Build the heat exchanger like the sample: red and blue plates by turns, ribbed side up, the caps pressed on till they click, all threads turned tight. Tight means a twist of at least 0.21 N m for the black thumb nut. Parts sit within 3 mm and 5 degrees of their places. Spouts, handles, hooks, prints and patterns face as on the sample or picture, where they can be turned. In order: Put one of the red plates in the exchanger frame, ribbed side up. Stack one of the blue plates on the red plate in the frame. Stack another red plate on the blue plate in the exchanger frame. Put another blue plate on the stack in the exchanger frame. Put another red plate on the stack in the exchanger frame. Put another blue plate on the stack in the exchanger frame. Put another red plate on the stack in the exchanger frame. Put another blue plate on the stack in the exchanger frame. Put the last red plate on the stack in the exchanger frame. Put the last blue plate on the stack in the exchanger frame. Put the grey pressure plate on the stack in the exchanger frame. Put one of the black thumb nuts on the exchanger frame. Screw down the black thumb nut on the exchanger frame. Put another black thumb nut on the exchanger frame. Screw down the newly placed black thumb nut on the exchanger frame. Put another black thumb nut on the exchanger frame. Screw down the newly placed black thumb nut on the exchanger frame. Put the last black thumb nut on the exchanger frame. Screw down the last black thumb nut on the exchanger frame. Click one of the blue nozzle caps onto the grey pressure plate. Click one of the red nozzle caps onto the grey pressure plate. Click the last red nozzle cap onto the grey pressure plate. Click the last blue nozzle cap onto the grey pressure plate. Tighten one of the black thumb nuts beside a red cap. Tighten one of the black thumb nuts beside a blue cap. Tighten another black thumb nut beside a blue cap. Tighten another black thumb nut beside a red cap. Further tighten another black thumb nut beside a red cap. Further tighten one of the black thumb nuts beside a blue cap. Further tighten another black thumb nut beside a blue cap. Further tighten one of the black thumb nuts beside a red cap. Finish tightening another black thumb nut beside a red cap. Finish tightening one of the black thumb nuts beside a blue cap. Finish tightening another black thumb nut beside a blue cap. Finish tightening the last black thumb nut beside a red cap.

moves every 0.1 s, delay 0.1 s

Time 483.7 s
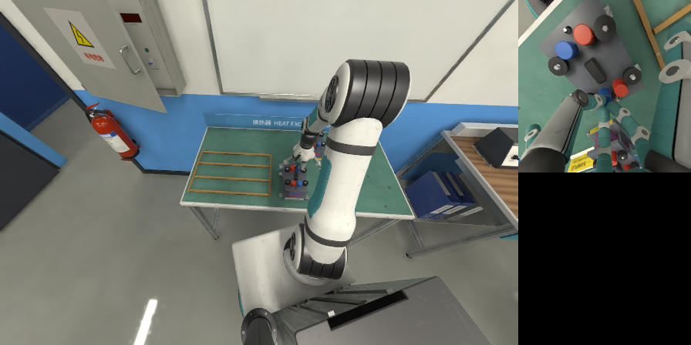C555 R552675386500600500503500600006t500489645i612464629m508509646r493509646l388463630e543539316

Rt500515490i494502505m491488491r509489491l506502505
Rt500498501i501500499m499501500r501501500l500500499
R500500499t500496503i503499497m499502501r501502501l500500499
Ri503499497l502501502
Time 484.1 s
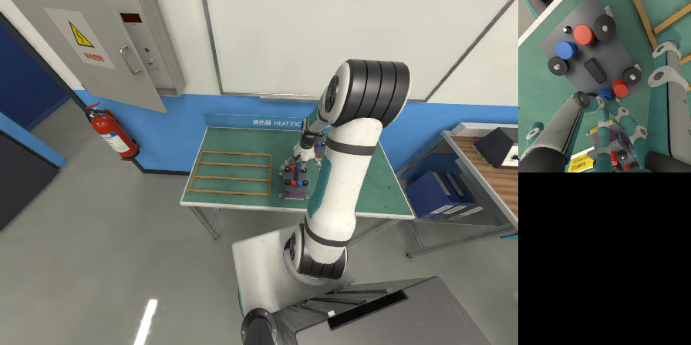C555 R552675386500600500503500600001t500493643i607466635m507506645r493506645l391464632e543539316

R500501499t500501500m497499499r503499499l503501503
R501503499t500498501i504499496m500501501r500502501l497499498
R501505499i505498496
R501507498m500502501
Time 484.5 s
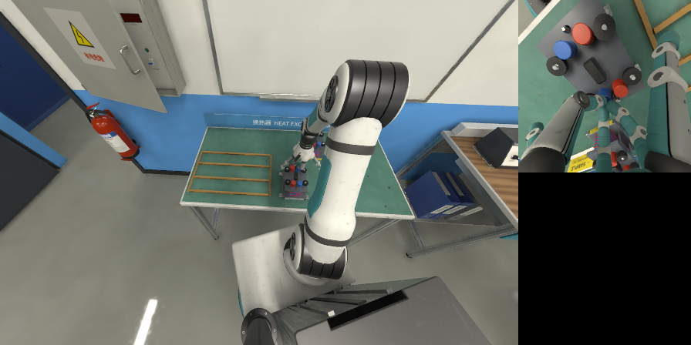C555 R552676387500600500503500600002t500491645i605466636m507507645r494506645l390464631e543539317

R500509498t500497502m500503502
R500512498i504499497r500504502
R501513498t500497503i504499496m500504502
R501514498t500496503r500505502
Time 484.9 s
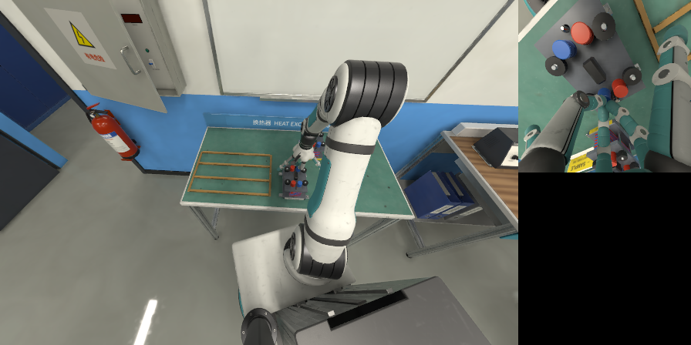C555 R552676387500600501503499600002t500491645i610464632m507506645r493506645l387463629e543539318

Rm500505503r500505503
Rr500506503
Rt500494504m499505503
R500513498m499506503r500507503
R501510498t500493504
R501506498t500491504m501508503r499509503
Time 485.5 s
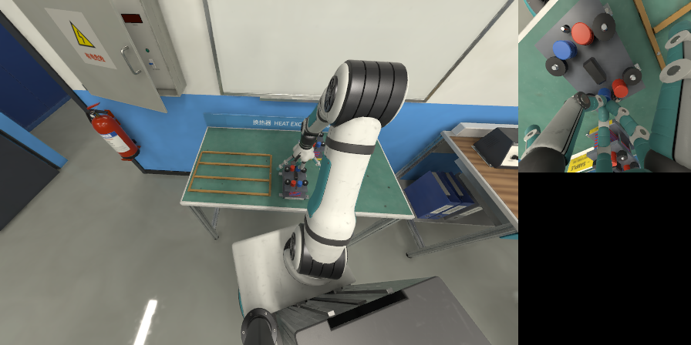C555 R552676388500600501503499600002t500492645i612464629m507507646r493507646l387463629e543539318

R501502499t500488504m502510503r498511503
R501497499t500489504m501509503r499510503
R500492499t500490502m503511503r497511503
R500490499500499500500t500497498m504507500r496505500
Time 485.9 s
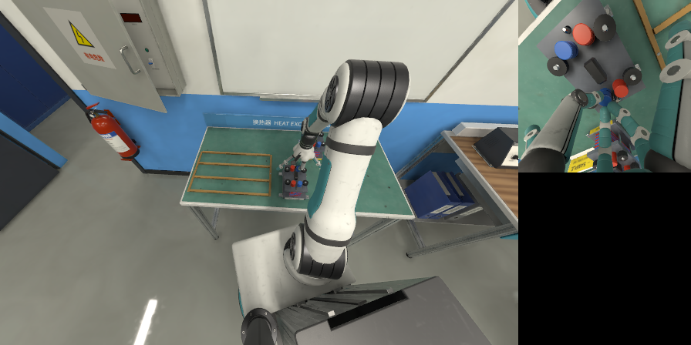C555 R552675387500600500503500600016t500482649i612464629m508513648r492514648l387463629e543539317

R498492499500495499500t500496497m506504498r494503498
R494497498500488498500t500495498m506503498r494502498
R486499498501476495500
R480499497502465493500
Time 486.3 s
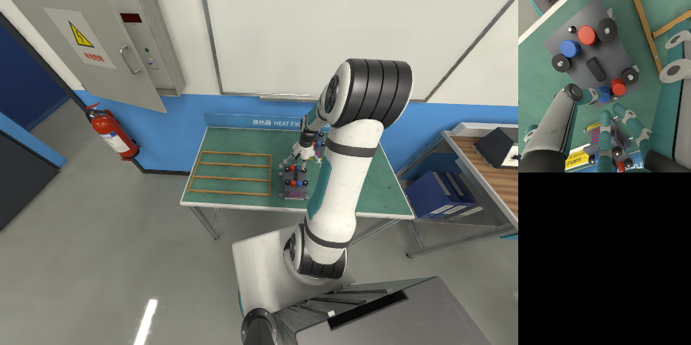C555 R551673386501600500495500600030t500477647i612464629m513519647r487519647l387463629e542538315

R476499497503459493500
R476500497503458493500
R481501497504465494500
R487503498503476496500
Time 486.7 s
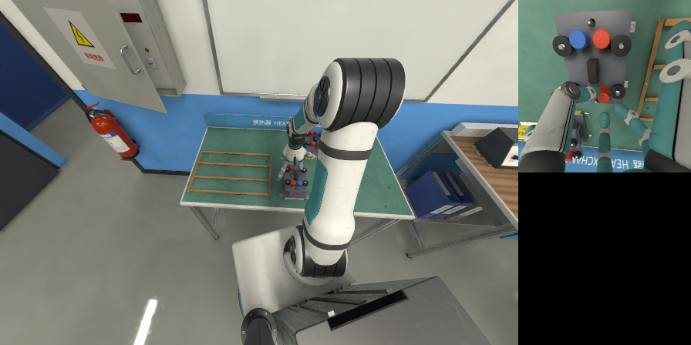C555 R542673386510599507441500581035t500474647i612464629m515521647r485520647l387463629e537536312

R494507498502487499500
R498511499501494500500
hold
R500502499
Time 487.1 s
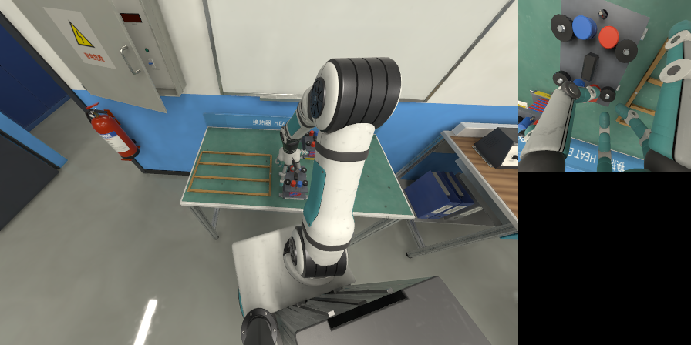C555 R538676386511598514423500564035t500474647i612464629m515521647r485521647l387463629e535536312

hold
hold
hold
hold
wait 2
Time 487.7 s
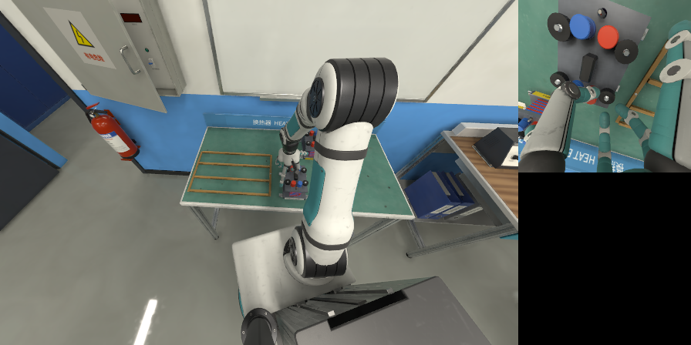C555 R538676386511598513423500564035t500474647i612464629m515521647r485521647l387463629e535536312

hold
R501504499
R501509499
R501510499
R501509499t500501500m500499500
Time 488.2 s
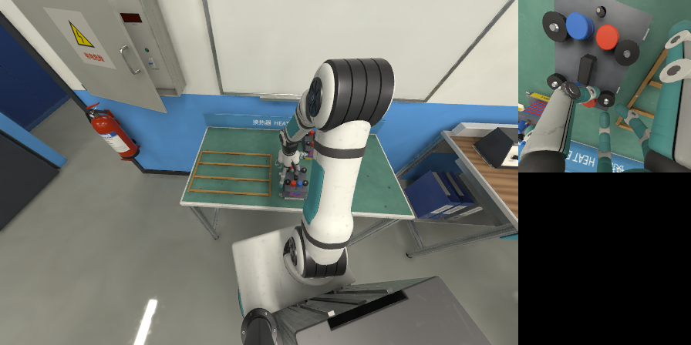C555 R538679386511598513423500564035t500474647i612464629m515521647r485521647l387463629e535537314

R501506499
R500503499t500502500m499498500r501498500
R500501499t500505500m497496500r503496500
Rm497496500r503496500
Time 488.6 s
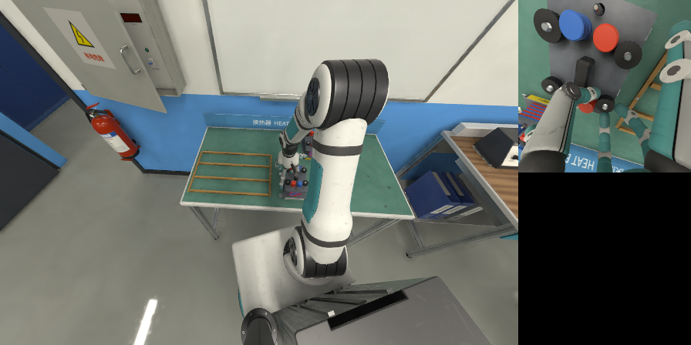C555 R538682385511598514423500564033t500476647i612464629m515520647r485520647l387463629e535538316

R501500499t500505500m497496500r503496500
Rt500505500m499500500r503495500
Rt500506497i499500501m496495497r504495497
Rt500517490i496501504m490486491r510487491l503501503
Rt500526481i494502505m484478484r515480483l506502505
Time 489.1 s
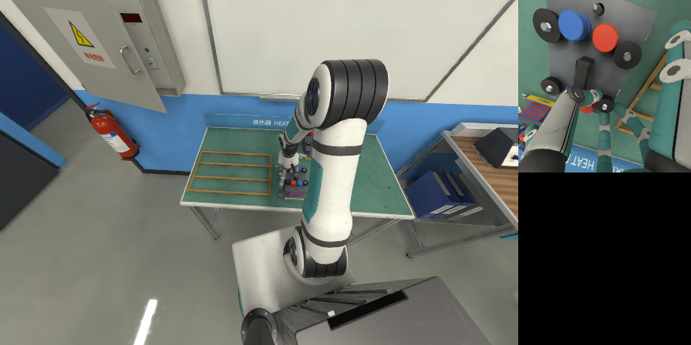C555 R538682386511598514423500564026t500481647i612464629m513518647r488517648l387463629e535538316

Rt500521486i494502505m487482487r513483487l507503506
Rt500519488i494502505m488484489r512485489l506502505
Ri494502505l506502505
R501499499500502500500i494502504l506502505
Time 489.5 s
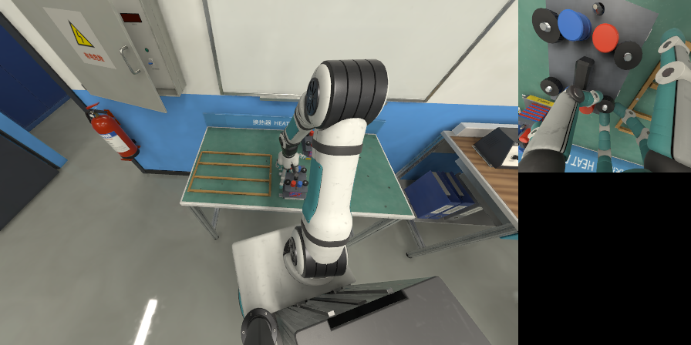C555 R538682385511598513423500564023t500482646i606466635m512517646r488516646l394466635e535538316

R501499499500505500500i494502504l506502504
R500499499500512500500i494502504l504501503
R500499500500520500500i493502504
R500499500500527500500t500521486m486482487r512482487l503501502
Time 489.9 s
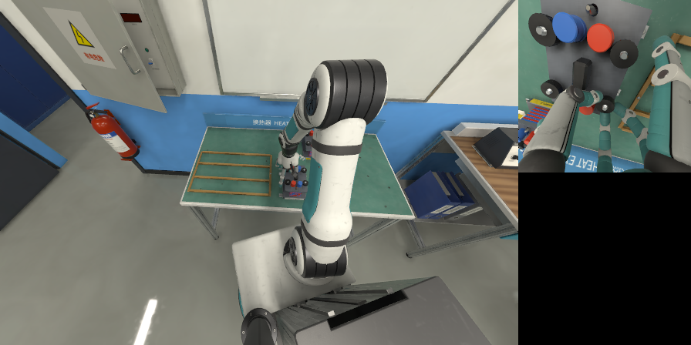C555 R538682385512599512429500570023t500482646i599468640m513516646r489517646l400468640e534539316

R500499499500532500500t500524484m483481485r512480486l501500500
R500499499500532500500t500527481i496501502m481480483r512478484
R500499500500529500500i496502502m480480483l501500500
R500499500500524500500m479481483r510477485l504501502
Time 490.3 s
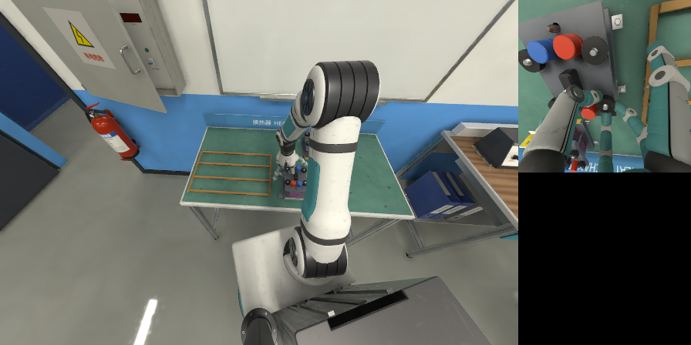C555 R538682386516599506465500594023t500482646i593470643m515515646r492517646l402468641e533540319

R499499499500519500500i497501501r509477485l505502503
R499499499500513500500m478482483l505502503
R500499499500508500500
hold
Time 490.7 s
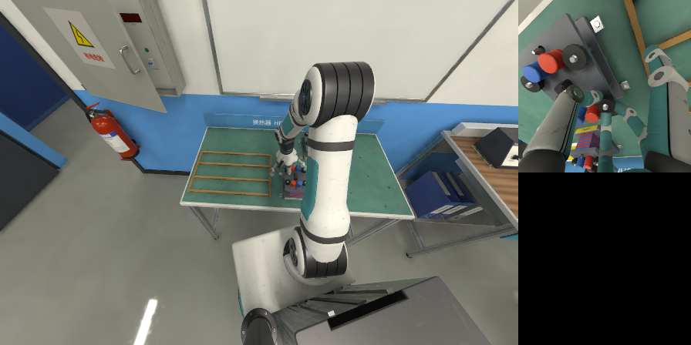C555 R538682385517599501493500600023t500482646i589471645m514515646r491517646l406469643e533541320

hold
R500498499500498500500t501521486m485485488r508483489l501500500
R500498499500494499500t500507496m494495497r503494497
R500499499500489499500t500499500m501500500r501500500l499500500
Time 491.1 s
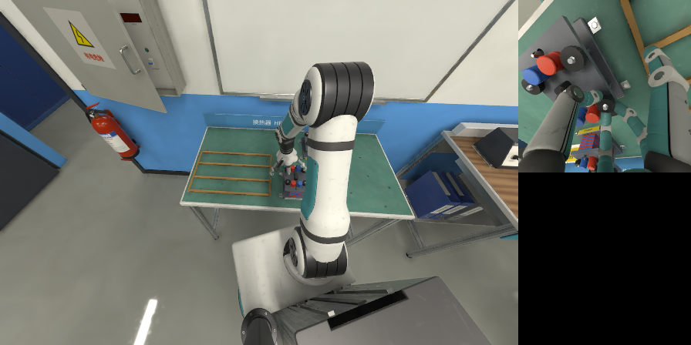C555 R538682385517599501493500600023t500482646i589471645m514516646r491517646l409470644e533541320

R500498499500487500500r500501500
R500496499500491500500m501500500
R501492499t500500499r501501499
R501487499t500498499m502502499r500502499
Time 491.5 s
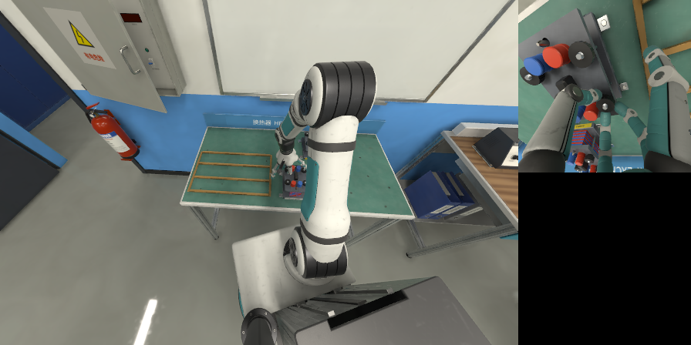C555 R538681386517598504479500598027t500480646i589471645m516517647r489518647l407470644e533540319

R501484499500500501500t500499499i502500499m500501499r500500499l499500499
R504482496500500502500t500497500i507498497m501502499r498502500l495498496
R508481493500500503500t500497501i513496493m499502501r497501501l490497494
R515487486499499506500t500497501i513495492m499502501r496501501l487496491
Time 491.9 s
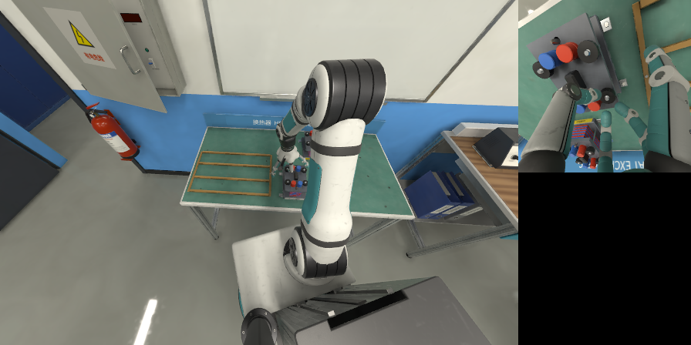C555 R538675385516599504479500598029t500478645i591471644m516518646r489519646l406470643e534538314

R521495480498499509500i513496491l488496491
R525499476497499511500i511496491m499501500l491497492
R526500475497499512500i509497493l491497492
R527500475497499511500i506498495
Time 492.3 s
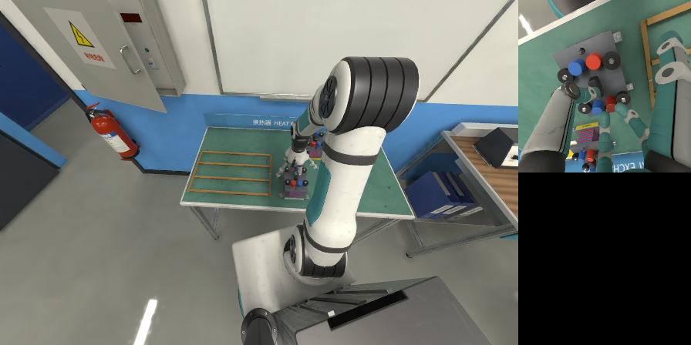C555 R546672377504600501477500597034t500475646i606466635m515520647r486520646l395466636e539534308

R526500476497499511500i504499497
R522502478497499510500
R517506483498499507500l497499497
R511509489499499504500l497499497
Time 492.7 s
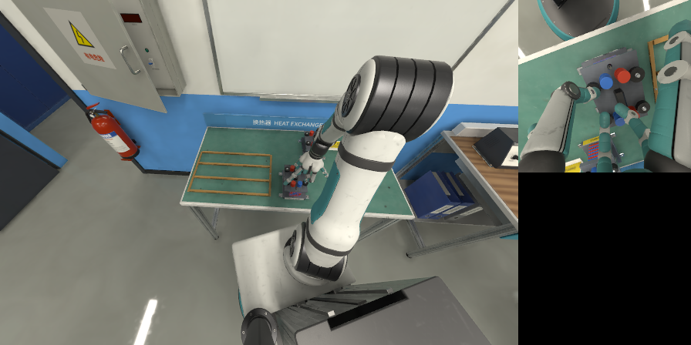C555 R556672367487599497476500597034t500475646i613463629m515520647r486520646l389464631e546534305

R506511494
R502507498
hold
R500500499500500500500
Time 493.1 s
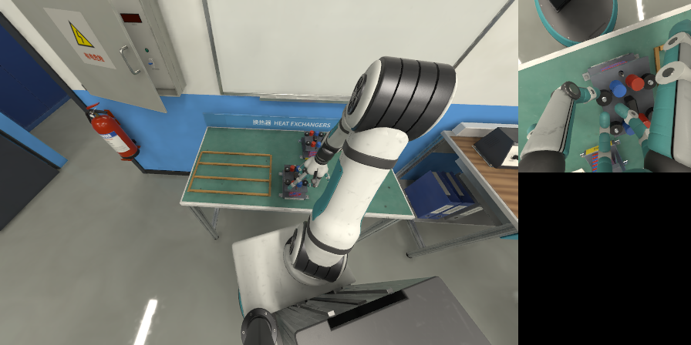C555 R559676364483599496475500597034t500475646i613463629m515520647r486520646l389464631e549535307

hold
hold
R500504500
R499508500
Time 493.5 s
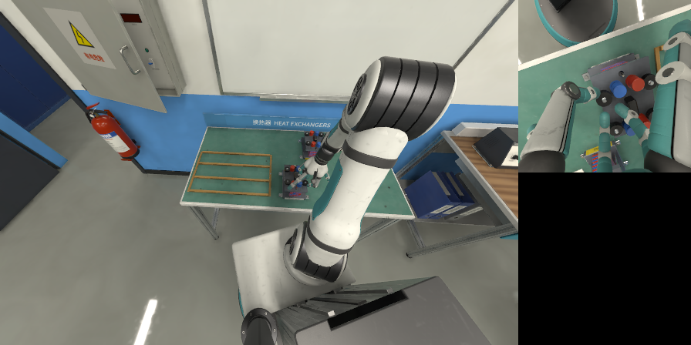C555 R559677364483599496475500597034t500475646i613463629m515520647r486520646l389464631e549535307

R499510500
R500509499
R500506499
R501503499t500501500m499498500r501499500l499499498
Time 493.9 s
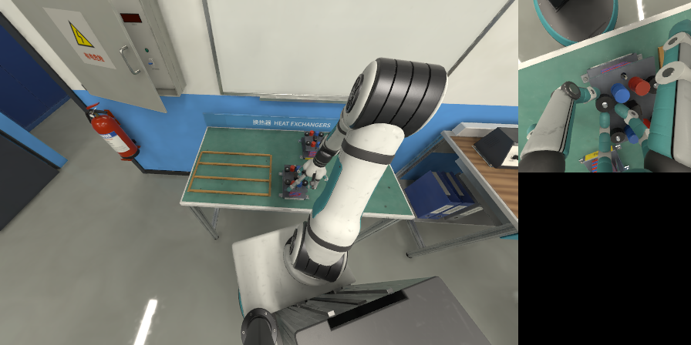C555 R558681364483599496475500597034t500475646i613463629m515520647r486520646l389464631e550537310

Rt500504500m497496500r503496500
R500500499m497496500
Rt500504500m497496500r503496500
Rt500504500m500500499r503496500
